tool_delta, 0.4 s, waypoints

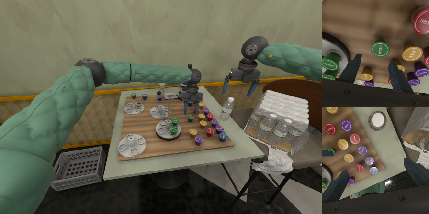R 375 324 556, 0 100 0, 99 0 -14, 110. L 177 481 600, 0 94 -33, 100 1 3, 54. Base. Camera 566, 0 59 81, 100 0 0

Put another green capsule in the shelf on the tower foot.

R501500501500500500500 L506507506499503498500 B500500500
